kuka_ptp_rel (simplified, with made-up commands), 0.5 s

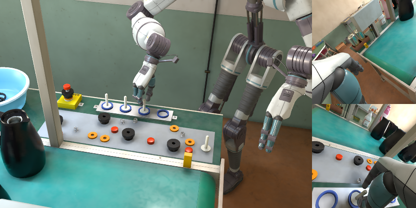R joints 52 40 -61 121 18 -78 57, 582 -58 77, -1 1 -100, 98 18 -1, 11, tips 21 35 154, 23 81 155, 9 53 90. L joints 14 39 27 128 35 -96 21, 516 522 251, 0 0 -100, -94 -34 0, 119, tips 21 14 152, 30 -130 154, 6 -130 154. Torso joints 512. Base. Camera 1368 933 992, -53 -61 -59, -77 64 3

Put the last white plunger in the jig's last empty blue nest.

R: PTP_REL {A1 2.58, A2 -2.67, A3 0.23, A4 2.22, A5 1.31, A6 -5.72, A7 0.52}
R: GRIP(12.2)
R: SET_middle({middle_x 0.0, middle_y 0.6, middle_z 1.8})
L: PTP_REL {A1 -0.05, A2 -0.03, A3 0.01, A4 -0.18, A5 0.01, A6 0.13, A7 -0.10}
